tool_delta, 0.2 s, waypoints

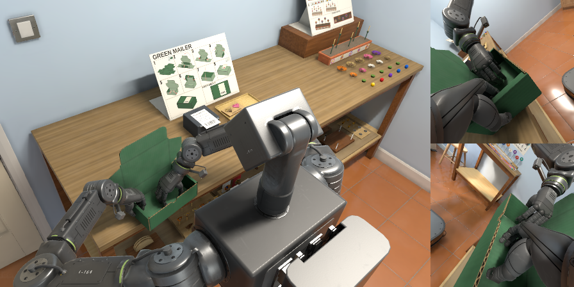R -103 954 755, 3 100 3, -79 4 -61, 52, tips 13 7 105, 18 70 105, 3 72 105, -10 72 102, -23 75 92. L -213 939 681, 0 100 1, -69 1 -73, 9, tips 13 -28 103, 18 -49 105, 4 -50 105, -11 -52 101, -23 -51 92. Base. Camera 1770, 4 67 74, 100 -5 0

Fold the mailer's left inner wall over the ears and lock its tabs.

R501498508503501500501t500500500i500502499m500499501r500500500l500500500 L500499498500500500509t500505501i501495501m500496501r500497500l500497500 B500500500
